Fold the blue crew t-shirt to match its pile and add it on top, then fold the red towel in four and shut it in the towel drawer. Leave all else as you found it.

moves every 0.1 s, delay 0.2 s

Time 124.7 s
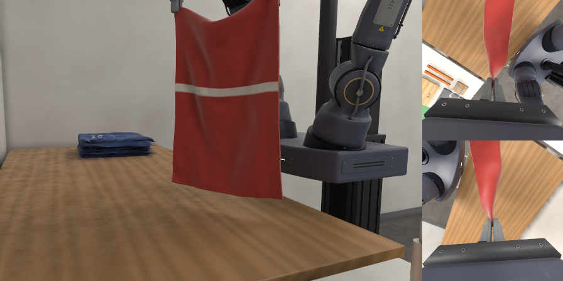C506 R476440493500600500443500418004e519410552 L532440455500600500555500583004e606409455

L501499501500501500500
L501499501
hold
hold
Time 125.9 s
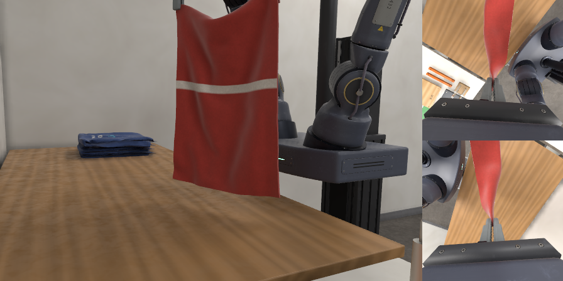C506 R476439494500600500443500418004e519410553 L532439455500600500557500582004e605409455

hold
hold
hold
hold
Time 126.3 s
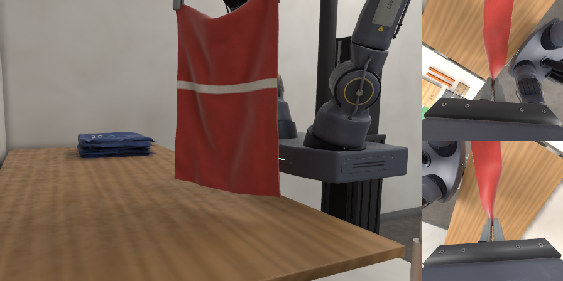C506 R476439494500600500443500418004e519410553 L532439455500600500557500582004e605409455

hold
hold
hold
hold
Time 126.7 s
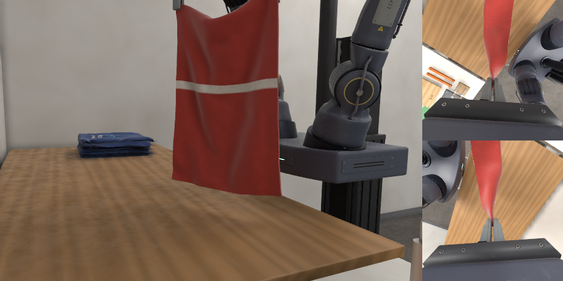C506 R476439494500600500443500418004e519410553 L532439455500600500557500582004e605409455

hold
hold
hold
hold
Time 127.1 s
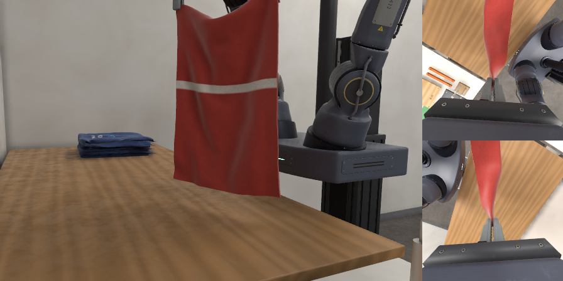C506 R476439494500600500443500418004e519410553 L532439455500600500557500582004e605409455

hold
hold
hold
hold
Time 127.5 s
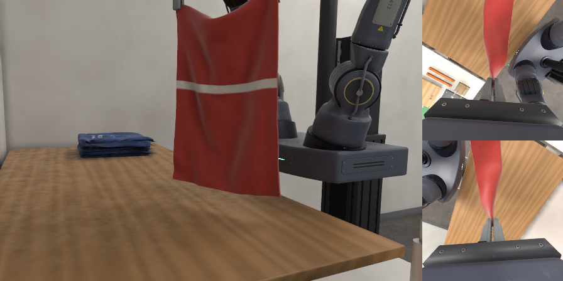C506 R476439494500600500443500418004e519410553 L532439455500600500557500582004e605409455

hold
R502500505500502500500 L500500501500502500500
R504500508500503500500 L500500502500504500500
R507501513500505500500 L500500502500505500500
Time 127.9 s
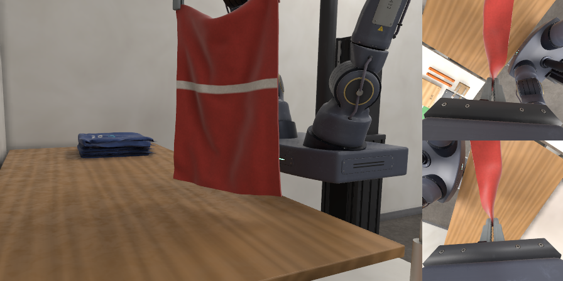C506 R476439494500600500442500418004e519410553 L532439455500600500557500582004e605409455

R509501516500507500500 L500501503499507500500
R511502520500509500500 L499502503499509500500
R513503522499510500500 L498503503500511500500
R514504523500511500500 L498503504500511500500
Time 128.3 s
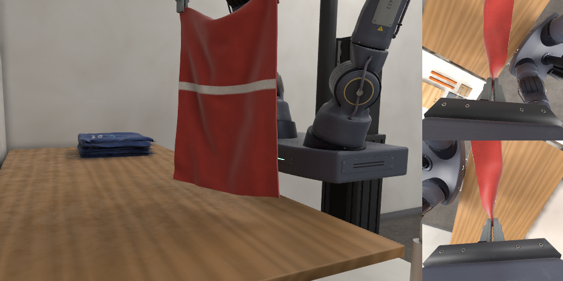C506 R480440500500600500435500424004e522407560 L532440455500600500565500576004e605408455

R515504523500511500500 L498504504500511500500
R515504523500511500500 L498505504500511500500
R515504522500511500500 L498505504500511500500
R516504522500510500500 L497505505500511501500
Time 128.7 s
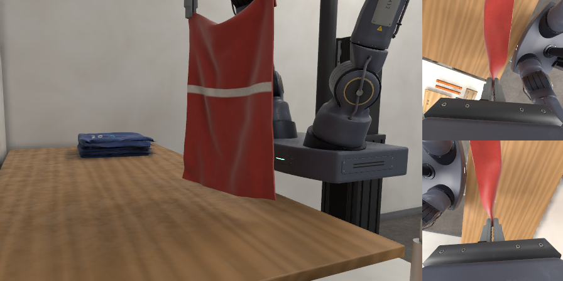C506 R485442509500600500424500435004e527405572 L530442456500600500575500566004e604408455

R517505521500510500500 L497504506500510501500
R518505521500509500500 L497505507500509500500
R518505521500509499500 L497505507499509500500
R517506519500510499500 L496507507499510500500
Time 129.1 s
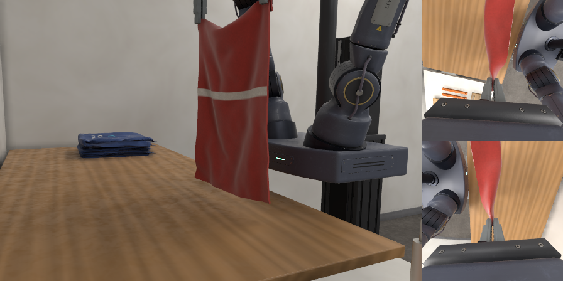C506 R491445517500600500416499446004e530405583 L529444458500600500584500555004e604408455

R515509516500510500500 L497509506500510500500
R512515511500507500500 L500515504500508500500
R507519506500504500500 L502519502
R498519500 L497519498500502500500
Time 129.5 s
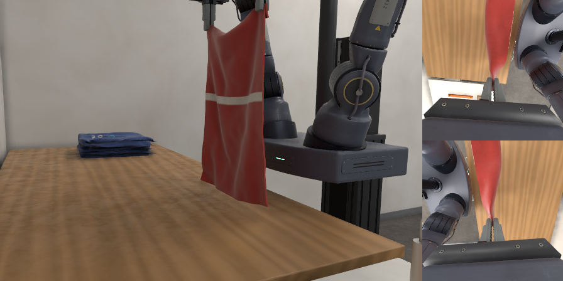C506 R497449524500600499410500456004e532406592 L527449461500600500590500544004e603408455

R489515495 L488515494
R481511491 L481512491
R478508490 L479509490
R479509490 L479509491
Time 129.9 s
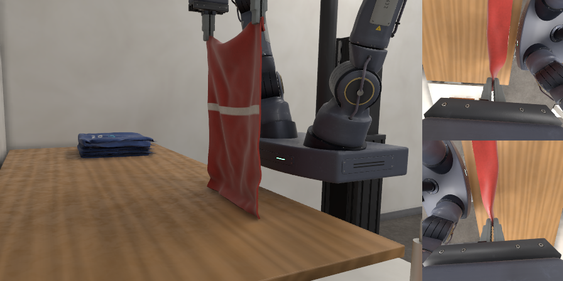C506 R493456522500600500410500457004e532406590 L523455458501600500591500542004e600408455

R480512491 L480511491500500501500
R481514491 L481513492
R482514492 L482514492
R483515493 L483516492
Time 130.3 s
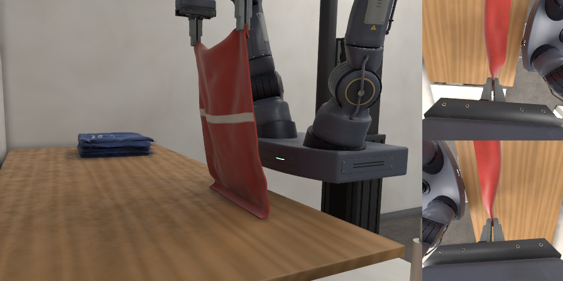C506 R485460518500600500410500457004e529405582 L514460454500600500591500543004e592407456

R483516493 L483516492
R483517492 L483516492
R483517492 L483517492
R483517492e493501481 L483517493
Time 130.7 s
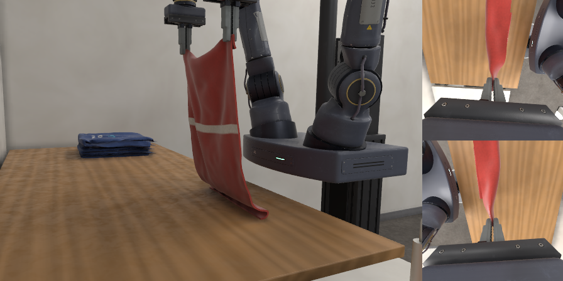C506 R477467514500600500410500457004e526406576 L507467451500600500590500543004e585407455

R483517492 L483517493
R483517492 L483517492
R483517493 L484518492
R484518493 L484518493
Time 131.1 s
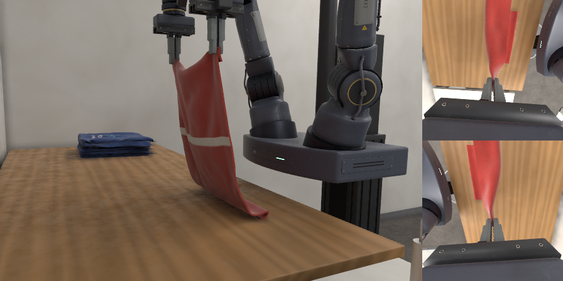C506 R470475511500600500410500457004e522406569 L499474447500600500590500543004e577408455

R485518493 L484517493
R484518493 L485517493
R484518493 L484518493
R485518493 L484518493
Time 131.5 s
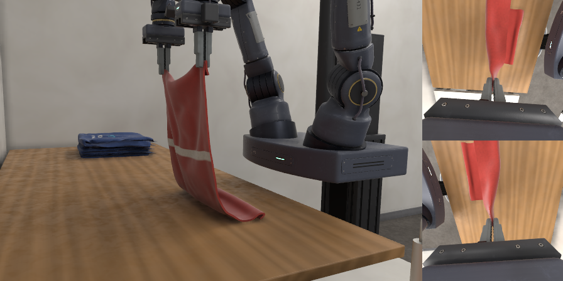C506 R463482507500600500410500457004e517409562 L493482444500600500590500543004e569410454

R485519493 L484519493
R485518493 L485519493
R485518494 L485518493
R485519494 L485519493e479509501
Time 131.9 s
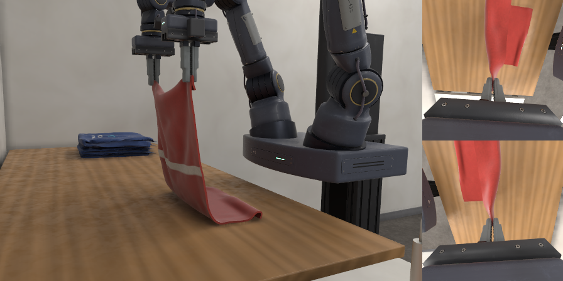C506 R456490504500600500410500457004e512412556 L486490441500600500590500543004e561413453

R484519493 L486519493
R485519493 L486519494
R486519493 L486519493
R486520493 L485520494
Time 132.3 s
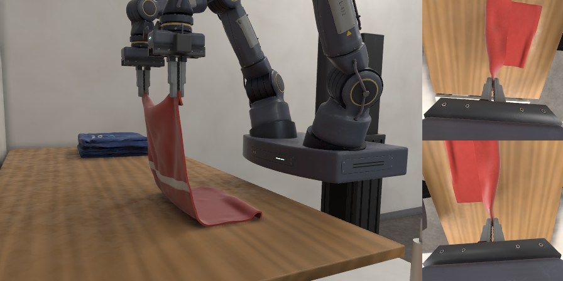C506 R449498501500600500410500457004e506416550 L479498438500600500591500543004e553417452

R486519494 L485519494
R488517495 L488517495
R490514496 L491514495
R493510497 L493510497
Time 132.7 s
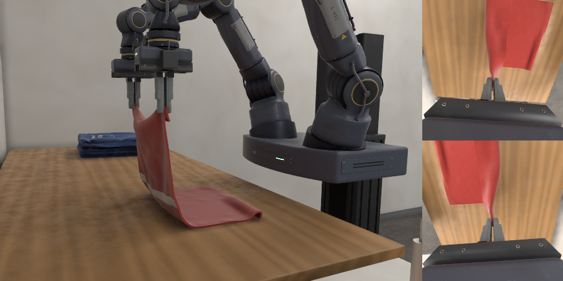C506 R443506498500600500410500457004e501421546 L473506435500600500590500543004e546422451

R495507498 L495506498
L498503500
hold
R501499501
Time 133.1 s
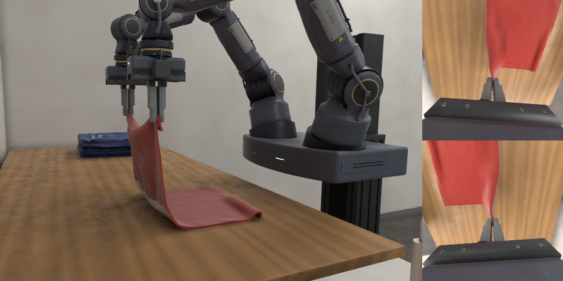C506 R441510497500600500410500457004e499424544 L471510434500600500590500543004e543424450

hold
hold
hold
hold
